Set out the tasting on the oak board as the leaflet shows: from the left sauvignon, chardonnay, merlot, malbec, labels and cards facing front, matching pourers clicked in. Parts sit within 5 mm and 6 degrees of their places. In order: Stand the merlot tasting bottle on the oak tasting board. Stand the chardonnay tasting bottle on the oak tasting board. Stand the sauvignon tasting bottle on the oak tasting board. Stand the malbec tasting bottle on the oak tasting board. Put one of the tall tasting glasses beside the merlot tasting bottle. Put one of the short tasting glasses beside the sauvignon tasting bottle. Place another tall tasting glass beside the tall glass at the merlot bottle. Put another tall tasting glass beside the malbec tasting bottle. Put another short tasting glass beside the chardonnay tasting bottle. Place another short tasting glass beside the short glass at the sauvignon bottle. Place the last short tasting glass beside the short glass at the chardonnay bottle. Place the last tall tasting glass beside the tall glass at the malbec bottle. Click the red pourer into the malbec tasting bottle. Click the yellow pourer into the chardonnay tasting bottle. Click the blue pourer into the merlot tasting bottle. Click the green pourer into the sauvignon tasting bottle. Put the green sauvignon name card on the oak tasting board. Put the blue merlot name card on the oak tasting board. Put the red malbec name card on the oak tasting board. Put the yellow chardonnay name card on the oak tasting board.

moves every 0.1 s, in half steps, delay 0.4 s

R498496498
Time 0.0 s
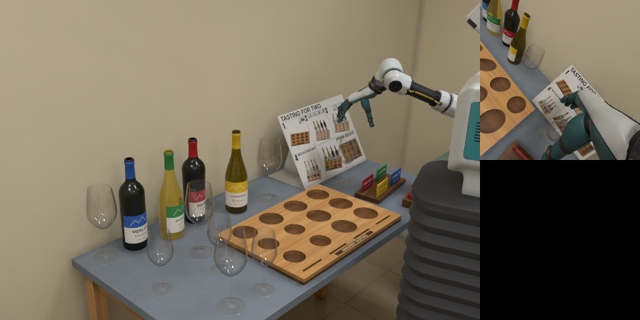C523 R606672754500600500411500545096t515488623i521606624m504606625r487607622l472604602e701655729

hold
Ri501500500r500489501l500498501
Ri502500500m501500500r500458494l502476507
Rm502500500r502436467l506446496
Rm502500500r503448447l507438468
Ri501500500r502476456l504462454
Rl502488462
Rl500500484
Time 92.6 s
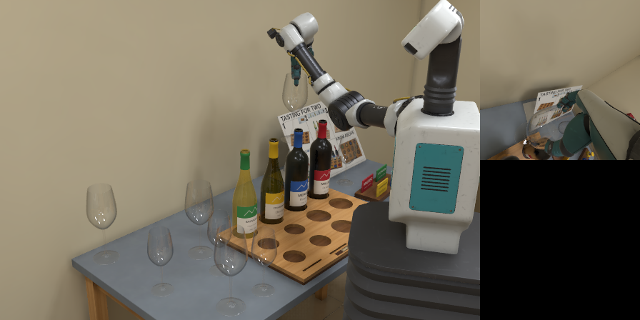C523 R551627743500600499509501600068t516504625i524587625m506587625r490542556l478541551e581632669

R516460498502508500500
R508476497
hold
R502492496
hold
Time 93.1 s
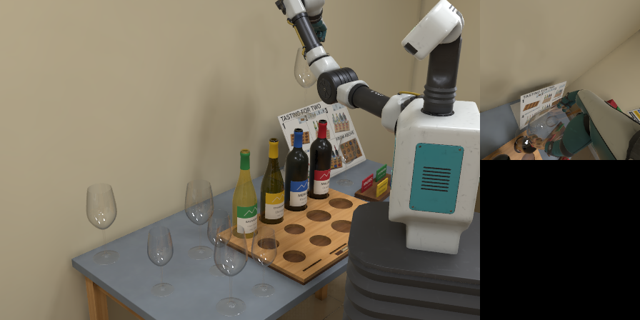C523 R560606744500600499524501597068t516504625i524587625m506587625r490542556l478541551e573613666

hold
hold
hold
R503498494
hold
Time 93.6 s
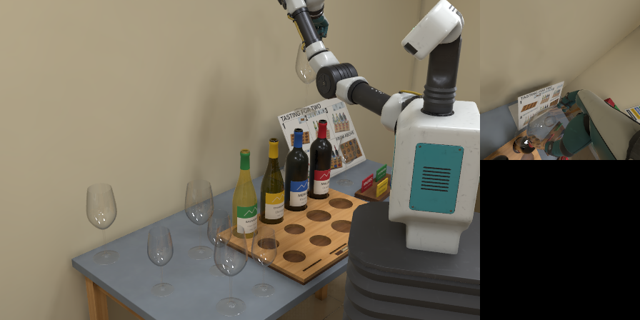C523 R560604744500600499526501597068t516504625i524587625m506587625r490542556l478541551e572610666

hold
R504494496
hold
hold
hold
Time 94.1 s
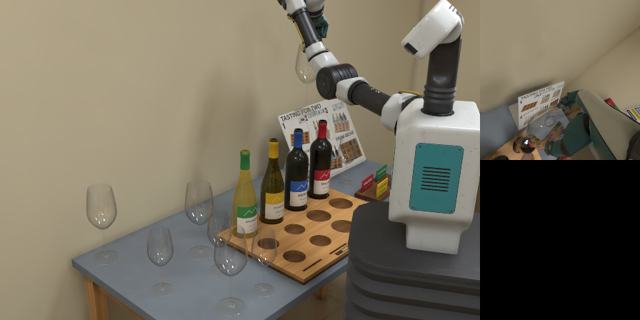C523 R560604744500600499526501597068t516504625i524587625m506587625r490542556l478541551e572611666

B497506500
B492516500
B486526501
B481535501
B477543501
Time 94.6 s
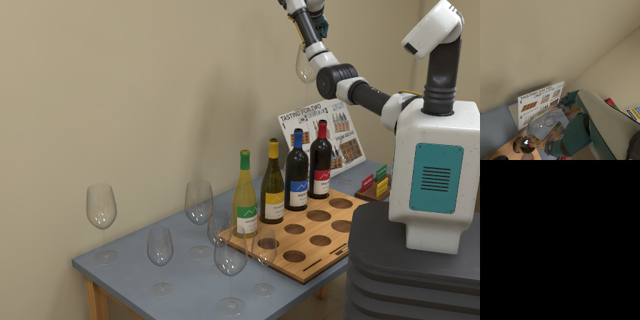C523 R560604744500600499526501597068t516504625i524587625m506587625r490542556l478541551e572610666

B475546500
B475547500
B476545501
B479540501
B482533501
